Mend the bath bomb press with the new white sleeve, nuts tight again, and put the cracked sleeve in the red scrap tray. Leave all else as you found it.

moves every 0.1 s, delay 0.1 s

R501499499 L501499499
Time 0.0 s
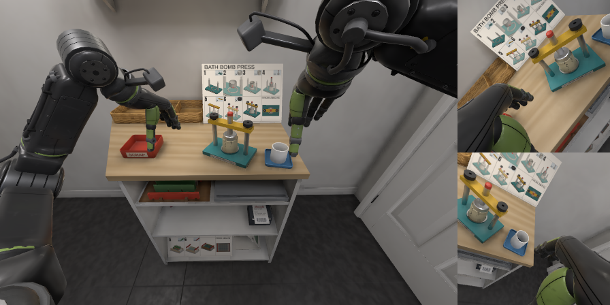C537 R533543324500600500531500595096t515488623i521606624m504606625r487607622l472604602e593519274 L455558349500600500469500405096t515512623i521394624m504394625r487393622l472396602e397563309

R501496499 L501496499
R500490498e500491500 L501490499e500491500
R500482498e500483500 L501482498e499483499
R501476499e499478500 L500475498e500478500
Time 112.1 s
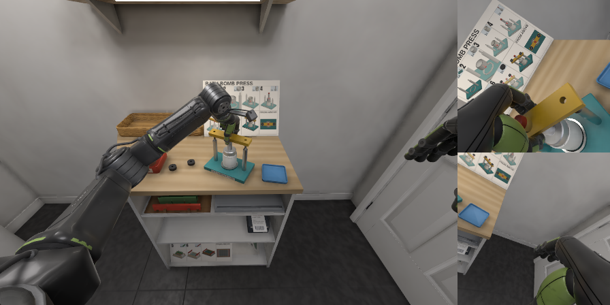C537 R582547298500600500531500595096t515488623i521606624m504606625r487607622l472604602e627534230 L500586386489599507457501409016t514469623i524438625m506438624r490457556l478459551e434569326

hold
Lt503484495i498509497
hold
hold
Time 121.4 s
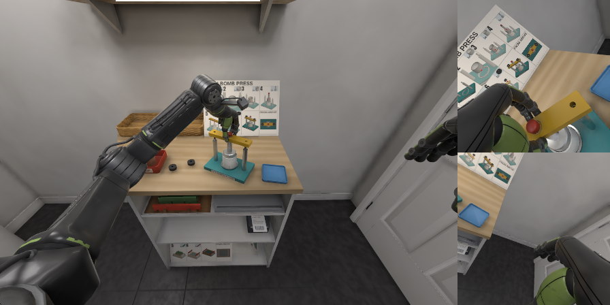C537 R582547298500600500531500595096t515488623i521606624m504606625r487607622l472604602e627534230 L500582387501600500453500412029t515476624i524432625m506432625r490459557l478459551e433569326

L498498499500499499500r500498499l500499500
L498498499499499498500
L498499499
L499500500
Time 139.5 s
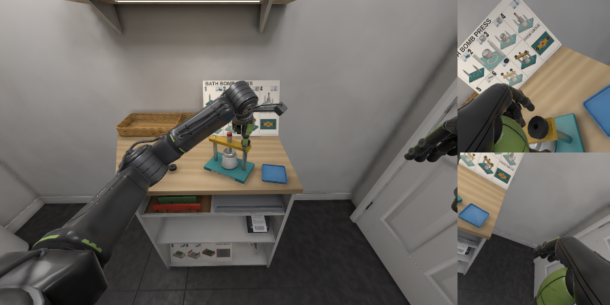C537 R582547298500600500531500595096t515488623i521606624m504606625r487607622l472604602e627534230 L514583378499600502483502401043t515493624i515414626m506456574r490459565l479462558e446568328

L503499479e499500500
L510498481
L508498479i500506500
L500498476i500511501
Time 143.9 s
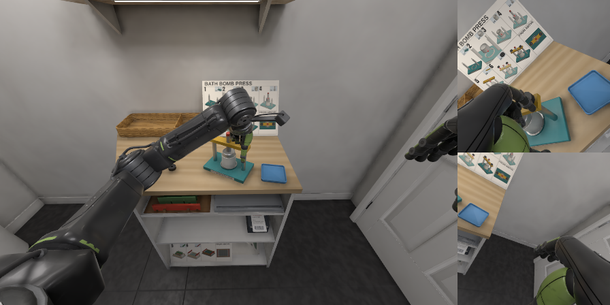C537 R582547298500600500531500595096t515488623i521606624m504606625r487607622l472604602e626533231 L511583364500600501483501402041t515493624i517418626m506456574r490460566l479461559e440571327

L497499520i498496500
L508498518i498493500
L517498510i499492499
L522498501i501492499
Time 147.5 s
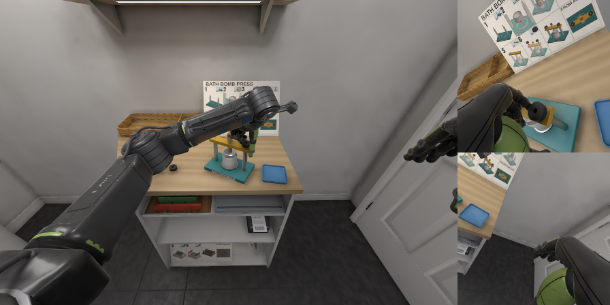C537 R582548298500600500531500595096t515488623i521606624m504606625r487607622l472604602e627534230 L516584373500600500530500405044t515493624i513411625m506456574r490460566l479461559e453558329

L493498515i501501500
L495499505
Li499501500
L499499499
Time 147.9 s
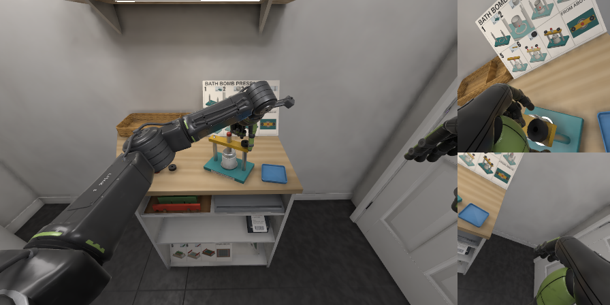C537 R582547298500600500531500595096t515488623i521606624m504606625r487607622l472604602e627534230 L515584379500600500529500404044t515493624i516412625m506456574r490460566l479461559e453556329

Lt500494500i499507500
L501499498t500488500i500513500
L501499496t500489500i500513500
Lt500490500i500512500
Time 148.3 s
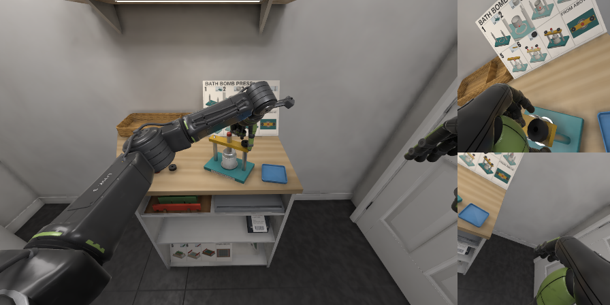C537 R582547298500600500531500595096t515488623i521606624m504606625r487607622l472604602e627534230 L515584379500600500529500404035t515488624i515420625m506456574r490460566l479461559e453556329

L499499498t500491500i500512500
Lt500491500i500510500
Lt500490500i501500500
Lt501499499i501506498
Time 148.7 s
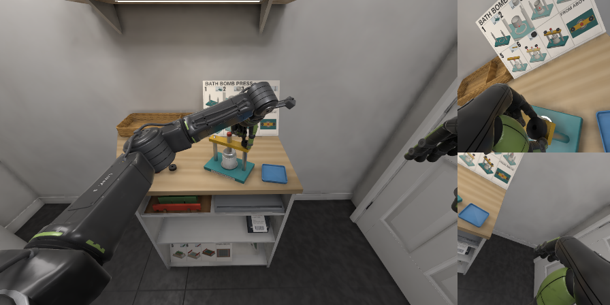C537 R582547298500600500531500595096t515488623i521606624m504606625r487607622l472604602e627534230 L515584379500600500529500404017t515476624i514431626m506456574r490460566l479461559e453557329

L499500498500503500500t501492497i502514496m500500497r500500497l500499498
L499500499500516500500t502485495i503522493l500500497
L499499499500530500500t501484496i503522494m500500497r500500497l501500497
L499499498500537499500t501483496m500500497r500500497l501499498
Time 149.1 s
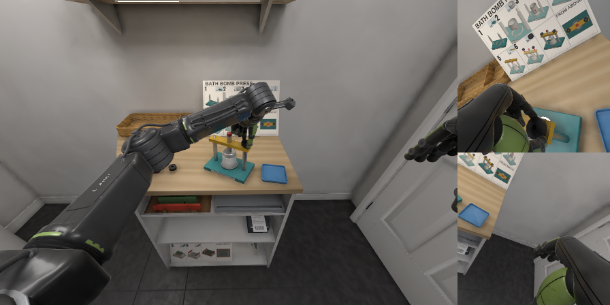C537 R582547298500600500531500595096t515488623i521606624m504606625r487607622l472604602e627534230 L515584378499600500520500402015t515475624i515432625m506456572r490460564l479461558e451557329

L499499498500539499500m500500497r500500497l501499498
L499499498500539500500m500500497r500500497l500500498e476504498
L499499498500539500500m500500497r500500497l500500498
L499499499500538499500
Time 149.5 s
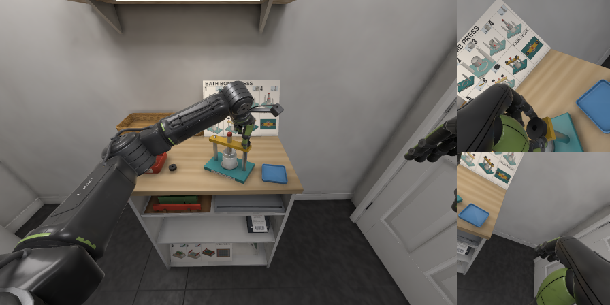C537 R582547298500600500531500595096t515488623i521606624m504606625r487607622l472604602e627534230 L515584378499600500465500406015t515475624i515433625m506456568r490460561l479460555e439560328

L499499499500538499500m500500497r500499498l500499498
L499499499500539500500
L499499499500539500500
L499499499500538500500t501482495m500499498r499499498l500499499
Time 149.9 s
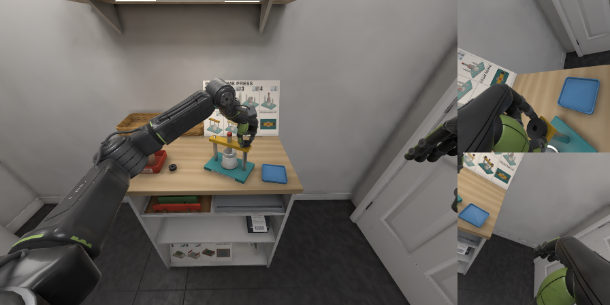C537 R582547298500600500531500595096t515488623i521606624m504606625r487607622l472604602e627534230 L515584378499600501420500441016t515476624i515433625m506456565r490459558l479459552e435562328

L499499500500538500500
L499499500500539500500
L499499499500536499500t500481495r500498499
L499499499500523499500
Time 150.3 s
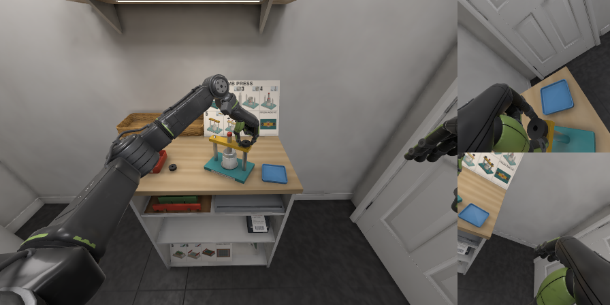C537 R582547298500600500531500595096t515488623i521606624m504606625r487607622l472604602e627534230 L516584378500600500400500494016t516476624i515434625m506455563r490459556l478458551e444561329

hold
hold
L499499500501500501500
hold
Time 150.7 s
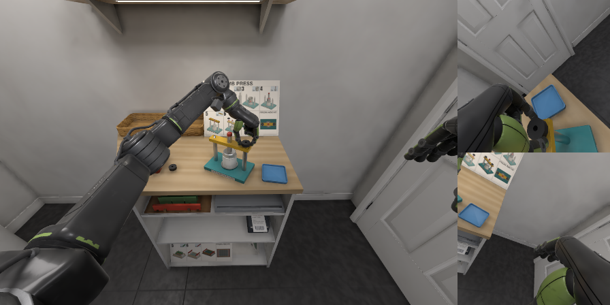C537 R582547298500600500531500595096t515488623i521606624m504606625r487607622l472604602e627534230 L516584378501600500401501514016t516476624i515434625m506455563r490457556l478458551e449559329

hold
Lt499486497i503514496
Lt500495499i501505499
Lt500501500i500499500
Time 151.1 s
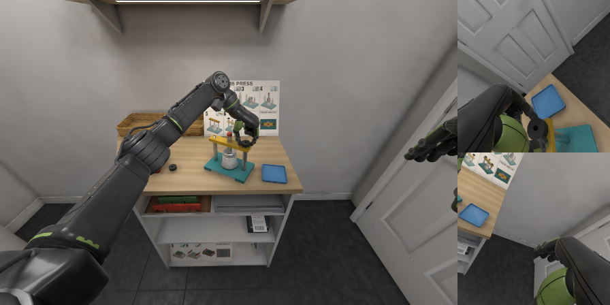C537 R582547298500600500531500595096t515488623i521606624m504606625r487607622l472604602e627534230 L515584378500600500401500514016t516476624i515434625m506455563r490457556l478458551e449559329

Lt500503500i499497500
Lt500505500i500495500
Lt499515500i500483500m500501505r500502504l500501502
Lt499511500i500486500m500501506r500501504l501502505
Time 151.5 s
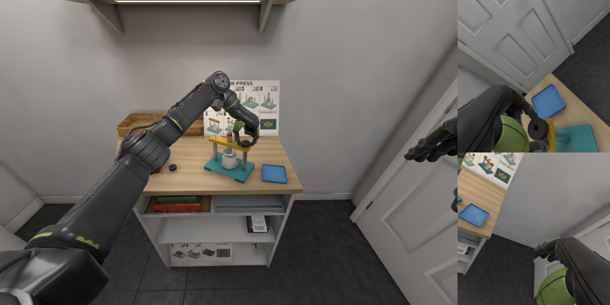C537 R582547298500600500531500595096t515488623i521606624m504606625r487607622l472604602e627534230 L515584379500600500401500514022t517480624i515431626m506455563r490457556l478458551e449558329

Lt499506500m500500506r500502507l500501504
Lt499500500m500500506
Lm500500505r500499503l500500502
L499499499500497500500m500500504r500500502
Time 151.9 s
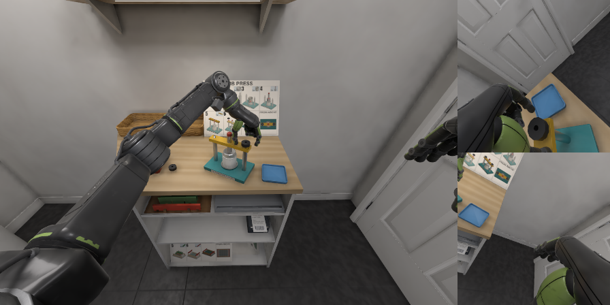C537 R582547298500600500531500595096t515488623i521606624m504606625r487607622l472604602e627534230 L515584378500600500401500514038t516490625i515417626m506456570r490460563l478460556e449558329

L499499499500481500500r500500502l500500502
L498499499500465500500e467509498
L498499499500457500500l500500501
L499499498500455499500
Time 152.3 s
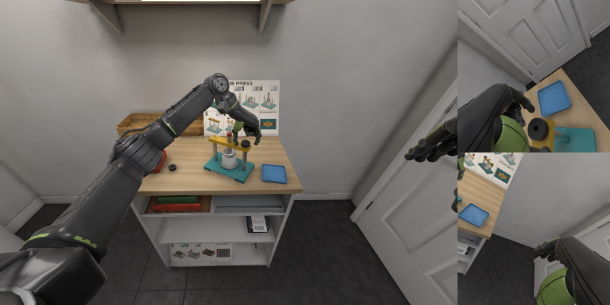C537 R582547298500600500531500595096t515488623i521606624m504606625r487607622l472604602e627534230 L515584378499600500401499487038t515490625i515417626m506456574r490459565l478460558e442561328

L500500498500455499500
L500499499500455499500l501501501
L500498500500455499500
L500499499500455500500
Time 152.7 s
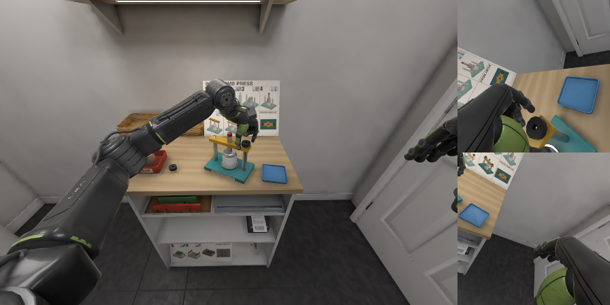C537 R582547298500600500531500595096t515488623i521606624m504606625r487607622l472604602e627534230 L515584378500600500430500429038t515490625i515417626m506456574r490459565l478460559e435561328

L500499499500455500500e521490503
L500498499500455500500r500500501
L499498500500455500500
L500499499500458500500
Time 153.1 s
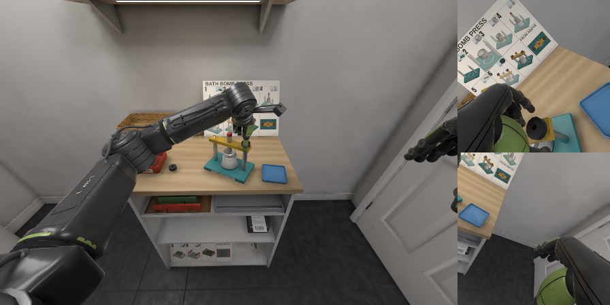C537 R582547298500600500531500595096t515488623i521606624m504606625r487607622l472604602e627534230 L515584378500600500489500401038t515490625i515417626m506456574r490459566l479461559e443558329

L499499499500473501500
hold
L498499499499498500500
hold
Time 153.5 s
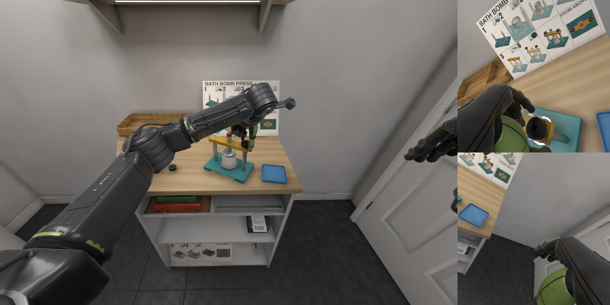C537 R582547298500600500531500595096t515488623i521606624m504606625r487607622l472604602e627534230 L515584379499600501529501404038t515490625i515417626m506456574r490459566l479461559e452556329

Lt500495500i500506500
Lt500489500i500512500
L499500499t500489500i500512500
Lt500490500i500513500
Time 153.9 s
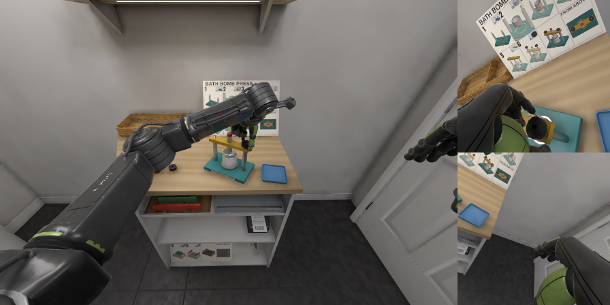C537 R582547298500600500531500595096t515488623i521606624m504606625r487607622l472604602e627534230 L515584378500600500530500404030t515485625i515423626m506456574r490459566l479461559e453556329

Lt500490500
Lt500496500i500503500
Lt500497499i501507498m500500499r500500499
Lt501490496i502515495m500500497r500500497l500500498
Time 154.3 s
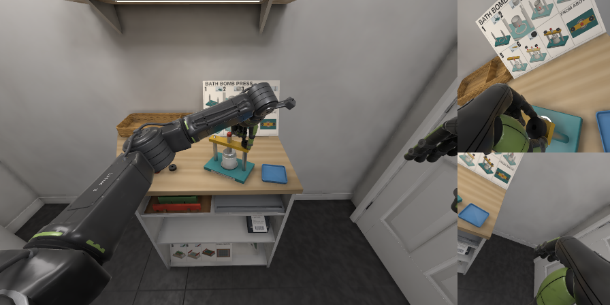C537 R582547298500600500531500595096t515488623i521606624m504606625r487607622l472604602e627534230 L515584378500600500530500404017t515475625i515430626m506456574r490459566l479461559e453556329

Lt501483495i503522493l501500497
L499499499t501484495i503520494m500500497r500500497
Lt501482495i503521494m500500497r500500497l501499497
Lm500500497r500500497
Lt501484496i502519495m500500497r500500497l500500498
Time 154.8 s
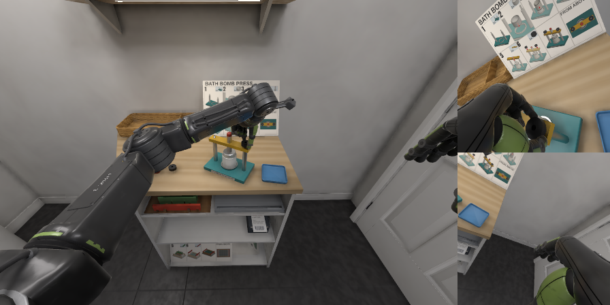C537 R582547298500600500531500595096t515488623i521606624m504606625r487607622l472604602e627534230 L515584378500600500529500404015t515474624i515432625m507456570r490460562l479461556e453556328

Lt502482495i503521493m500500497r500500497l500500498
Lm500500497l500500498
Lm500500497r500499497l500499498
L499498498500503500500m500500497
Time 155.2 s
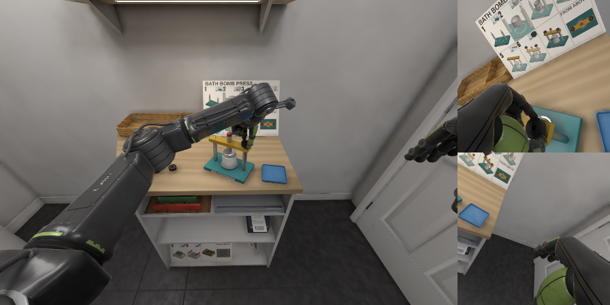C537 R582547298500600500531500595096t515488623i521606624m504606625r487607622l472604602e627534230 L515584378500600500529500404015t515474624i515433625m507456566r490460559l479460553e453556328

L499498498500516500500
L499498498500530500500t501482495m500499499r499499499l500499499e472503500
L498498498500537499500
L498498498500539500500
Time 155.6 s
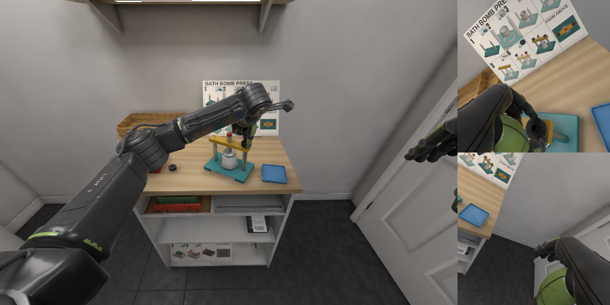C537 R582547298500600500531500595096t515488623i521606624m504606625r487607622l472604602e627534230 L515584378499600500507500400015t516474624i515433625m507456563r490459557l479459552e447557329

L498499499500539500500
L498499499500539499500
L498498499500539499500
L498498499500539500500
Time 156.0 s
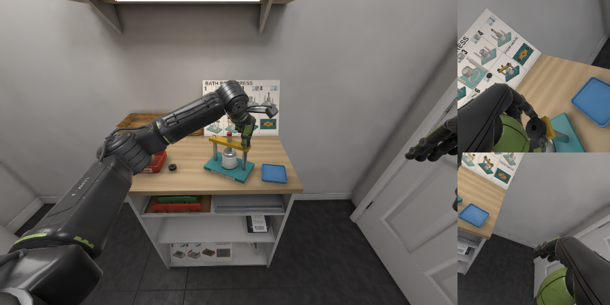C537 R582547298500600500531500595096t515488623i521606624m504606625r487607622l472604602e627533230 L515584378499600500452500412015t517475624i515433625m507455563r490458556l478459551e437560328

L498498499500539500500e499501500
L498498500500539499500
L498498500500539499500
L498498500500539499500
